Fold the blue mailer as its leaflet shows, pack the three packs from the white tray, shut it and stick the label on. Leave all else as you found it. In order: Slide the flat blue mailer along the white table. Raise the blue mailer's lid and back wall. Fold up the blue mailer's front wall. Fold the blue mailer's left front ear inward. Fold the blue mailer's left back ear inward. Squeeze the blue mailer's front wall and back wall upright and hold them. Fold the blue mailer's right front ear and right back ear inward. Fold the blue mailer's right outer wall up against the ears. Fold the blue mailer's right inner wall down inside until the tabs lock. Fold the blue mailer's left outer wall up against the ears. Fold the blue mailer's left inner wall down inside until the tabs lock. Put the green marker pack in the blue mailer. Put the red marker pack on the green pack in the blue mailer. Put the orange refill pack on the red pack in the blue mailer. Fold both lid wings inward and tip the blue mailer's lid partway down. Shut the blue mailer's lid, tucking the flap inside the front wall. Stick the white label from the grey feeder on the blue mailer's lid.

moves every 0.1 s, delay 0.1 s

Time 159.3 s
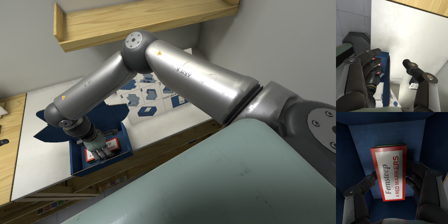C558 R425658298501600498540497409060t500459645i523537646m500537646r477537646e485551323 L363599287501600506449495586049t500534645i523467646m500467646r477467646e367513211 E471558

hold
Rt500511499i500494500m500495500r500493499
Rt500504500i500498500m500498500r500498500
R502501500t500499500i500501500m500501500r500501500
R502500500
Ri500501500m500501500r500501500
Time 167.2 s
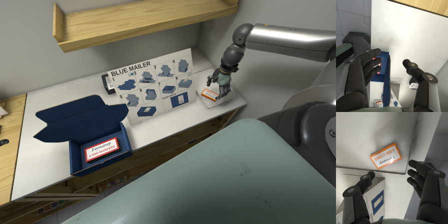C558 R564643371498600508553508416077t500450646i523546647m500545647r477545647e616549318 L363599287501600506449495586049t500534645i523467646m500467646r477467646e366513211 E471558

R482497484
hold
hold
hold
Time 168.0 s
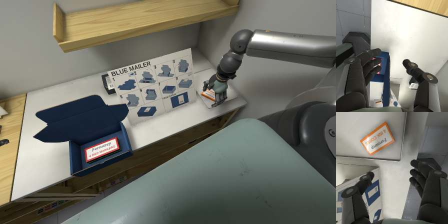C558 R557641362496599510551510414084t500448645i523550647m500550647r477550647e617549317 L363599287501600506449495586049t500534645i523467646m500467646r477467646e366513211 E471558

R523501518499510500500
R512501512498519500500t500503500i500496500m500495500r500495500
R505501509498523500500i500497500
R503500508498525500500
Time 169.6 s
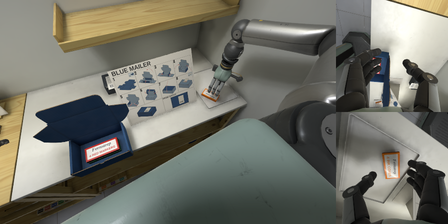C558 R569645380499600498443498418071t500454645i523544647m500543647r477543647e609547325 L363599287501600506449496586049t500534645i523467646m500467646r477467646e366513210 E471558

hold
R500501499
R501511498
R502521497
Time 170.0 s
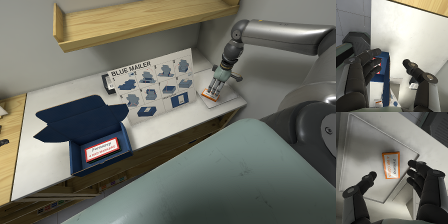C558 R569645380499600498443498418071t500454645i523544647m500543647r477543647e609547326 L363599287501600506449496586049t500534645i523467646m500467646r477467646e366513210 E471558

R503526497
R502525498
R501519498
R501512499
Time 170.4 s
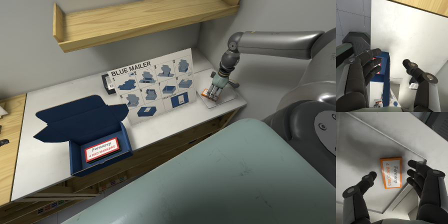C558 R570657379499600498443498418071t500454645i523544647m500543647r477543647e607550327 L363599287501600506449496586049t500534645i523467646m500467646r477467646e366513210 E471558

R500510499
R500510498500501500500
hold
R500501499
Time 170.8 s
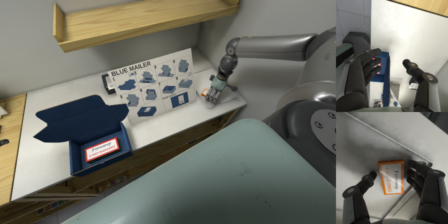C558 R570661379499600498443498418071t500454645i523544647m500543647r477543647e606551328 L363599287501600506449495586049t500534645i523467646m500467646r477467646e366513210 E471558

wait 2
R500499499t500504500i500497500m500497500r500496500
R500498499t500507500i500493500m500493500r500493500
Rt500510500i500490500m500490500r500490500
Rt500512500i500489500m500488500r500489500
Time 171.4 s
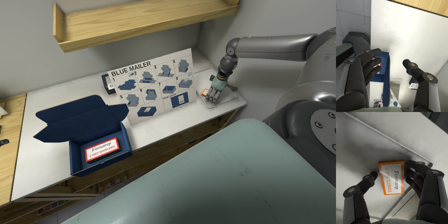C558 R570661379499600498443498418064t500458645i523540647m500539647r477539647e606551328 L363599287501600506449496586049t500534645i523467646m500467646r477467646e366513210 E471558

Rt500504500i500498500m500498500r500499500
Rt500504499i500498499m500498499r500498499
Rt500509498i500497499m500497499r500496499
Rt500513497i500493499m500493499r500493499
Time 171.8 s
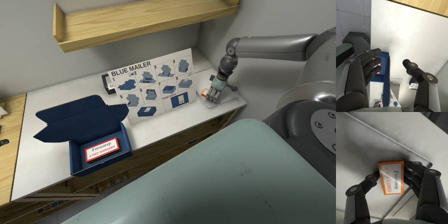C558 R570661379499600498443498418053t500463645i523535647m500534647r477534646e606551328 L363599287501600506449496586049t500534645i523467646m500467646r477467646e366513210 E471558

Ri500494499m500493499
Rt500513498i500492499m500491499r500492499
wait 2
R497475496
R493453491501498500500
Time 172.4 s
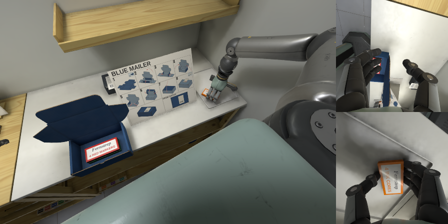C558 R570661379499600498443498418050t500465645i523533646m500533646r477533646e606551328 L363599287501600506449496586049t500534645i523467646m500467646r477467646e366513210 E471558

R484458481503488500500
R476474471505478500500
R470485466506474501500
R467488463507473501500
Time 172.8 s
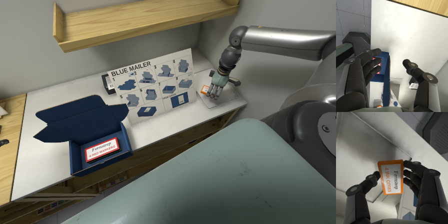C558 R564646372499600502458502409050t500465645i523533646m500533646r477533646e612549322 L363599287501600506449495586049t500534645i523467646m500467646r477467646e366513210 E471558

R466490461507473500500
R465490462506474500500
R460491464504477500500e489493512 Le500500501
R457492468502482500500
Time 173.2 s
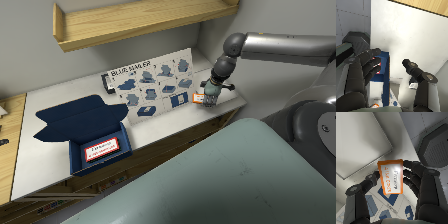C558 R548641356496599512498512401050t500465645i523533646m500533646r477533646e615549320 L363599287501600506449496586049t500534645i523467646m500467646r477467646e366513211 E471558

R452493472501486499500
R448495474499490499500
R446495476498492499500e440484541
R446495475498492499500
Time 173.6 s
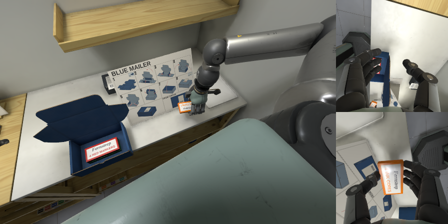C558 R527638344494599513520514403050t500465645i523533646m500533646r477533646e600545334 L363599287501600506449496586049t500534645i523467646m500467646r477467646e366513211 E471558

R446495475499492499500
R447496474499492499500
R447496473498493499500e428484516
R449497472497494498500e426481508
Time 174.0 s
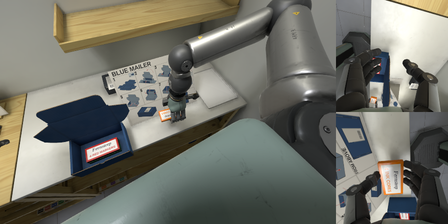C558 R503637333495599511532512406050t500465645i523533646m500533646r477533646e570540347 L363600287501600506449496586049t500534645i523467646m500467646r477467646e366513210 E471558

R450498470496496498500e431490502
R450499467495497498500e436499498
R452500468495497498500e441503494
R451500468496497499500e441505489
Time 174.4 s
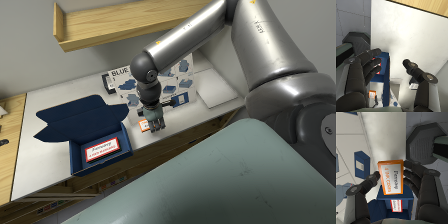C558 R481636320499600505539505408050t500465645i523533646m500533646r477533646e539534349 L363599287501600506449496586049t500534645i523467646m500467646r477467646e367513210 E471558

R450500470497498500500e442500483
R448500472e444491478
R448501474e447496475
R448501476e452503474
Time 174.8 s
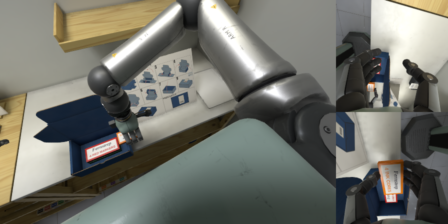C558 R458637307500600500541500409050t500465645i523533646m500533646r477533646e513533342 L363599287501600506449496586049t500534645i523467646m500467646r477467646e367513210 E471558

R447504478
R449509482499500500500
R460524490
R472536498499500500500
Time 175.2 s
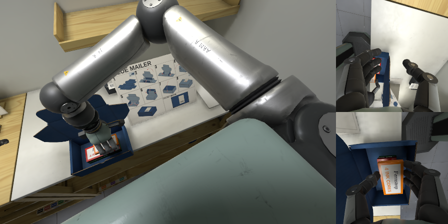C558 R437638299500600500541500409050t500465645i523533646m500533646r477533646e493536329 L363599287501600506449495586049t500534645i523467646m500467646r477467646e367513211 E471558

R487530502
R498518501e496517498
R503511501
R502509500
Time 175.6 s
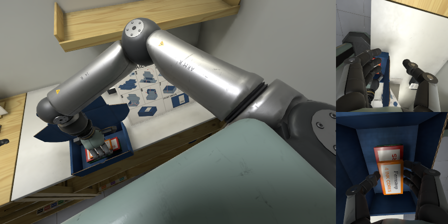C558 R427652297502600498541498409050t500465645i523533646m500533646r477533646e486546324 L364599287501600506449496586049t500534645i523467646m500467646r477467646e367513211 E471558

R501506499
hold
R502503500
hold
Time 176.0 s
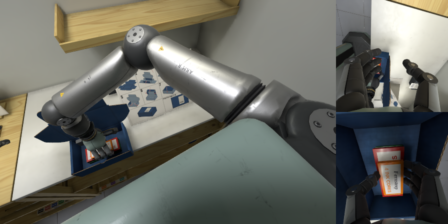C558 R426654298501600498541498409050t500465645i523533646m500533646r477533646e485549324 L363600287501600506449495586049t500534645i523467646m500467646r477467646e367513211 E471558

Rt500510498i500496499m500495499r500495499
R502502500t500503500i500498500m500498500r500498500
R502501500t500499500i500501500m500501500r500501500
R502500500
R502499500t500499500i500501500m500501500r500501500
Rt500499500i500501500m500501500r500501500
R503494499t500497500i500503500m500503500r500503500
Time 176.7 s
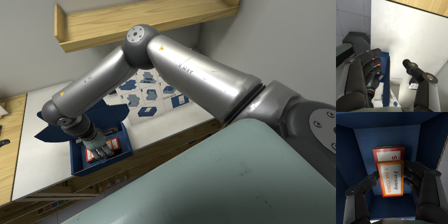C558 R426654298501600498541498409054t500463645i523534646m500534646r477534646e486548324 L363600287501600506449496586049t500534645i523467646m500467646r477467646e367513211 E471558

R504476499t500493500i500507500m500507500r500507500
R508459499
R522459498t500496500
R536468500501500501500t500499500e526476519
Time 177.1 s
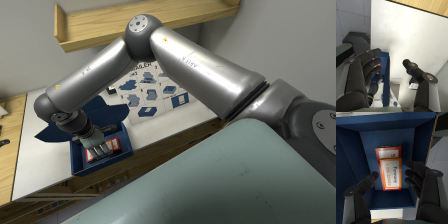C558 R427647297501600499541498409061t500459645i523538646m500538647r477538646e488542326 L364600287501600506449496586049t500534645i523467646m500467646r477467646e367513211 E471558

R544477508e531471519
R547484516501500500500e535473519
R547489521
R546491523
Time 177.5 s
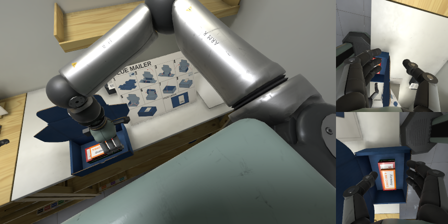C558 R445633301499600500541501409067t500457645i523541646m500541646r477541646e502530335 L363599287501600506449495586049t500534645i523467646m500467646r477467646e367513211 E471558

R545492524
R546492525
R546492525
R545491524e549492510
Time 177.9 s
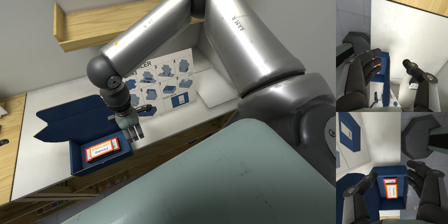C558 R465630311499600500541501409067t500457645i523541646m500541646r477541646e523527344 L363599287501600506449496586049t500534645i523467646m500467646r477467646e367513210 E471558

R544491524e550491506
R542492523e549495504
R525496513e527499501
R509499504
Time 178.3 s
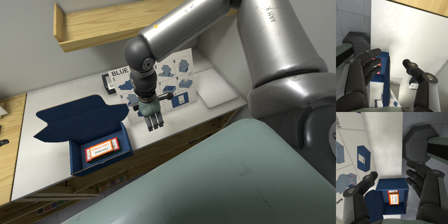C558 R483626321499600500542500409067t500457645i523541646m500541646r477541646e545524347 L363599287501600506449496586049t500534645i523467646m500467646r477467646e367513210 E471558

hold
R499499499
hold
B497506498
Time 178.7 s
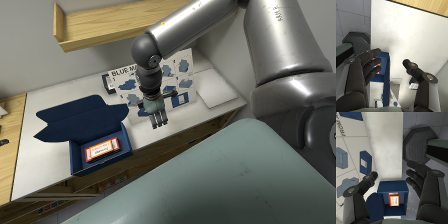C558 R486626323500600500542500409067t500457645i523541646m500541646r477541646e547523347 L363599287501600506449496586049t500534645i523467646m500467646r477467646e367513210 E471558

B492516496
B486528493
B480538490
B476545488
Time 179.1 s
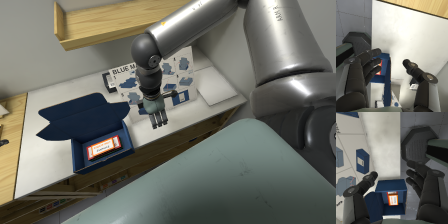C558 R485626322499600500541500409067t500457645i523541646m500541646r477541646e546523345 L363599286501600505449496586049t500534645i523467646m500467646r477467646e365513208 E471558

B474552487
B473555485
B472555485
B473553486
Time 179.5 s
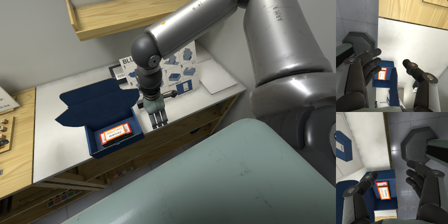C558 R485626323500600500542500409067t500457645i523541646m500541646r477541646e547523347 L363599287501600506449495586049t500534645i523467646m500467646r477467646e367513211 E471558

B475550487
B478542488
B482535491
B488523494
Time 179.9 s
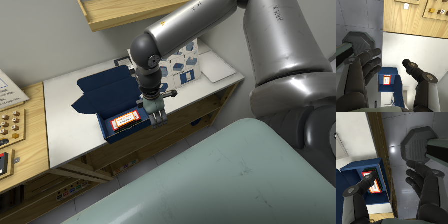C558 R486626323500600500541500409067t500457645i523541646m500541646r477541646e548524348 L363599288501600506449495586049t500534645i523467646m500467646r477467646e367513211 E471558

B494513497
hold
hold
hold
